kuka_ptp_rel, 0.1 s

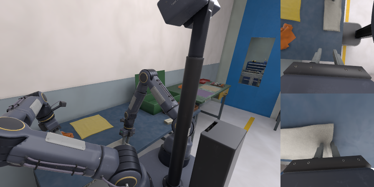R joints -15 56 -20 106 17 21 -11, 446 -129 816, 1 17 -98, -1 -98 -17, 25. L joints 58 43 73 91 -42 78 -71, 471 276 1052, 0 -34 -94, -100 1 0, 38. Torso joints 570. Base. Camera -239 452 1523, 66 -68 -33, -70 -71 6

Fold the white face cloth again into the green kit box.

R: PTP_REL {A1 1.10, A2 -0.23, A3 0.98, A4 0.04, A5 0.15, A6 -0.04, A7 -0.68}
R: GRIP(19.8)
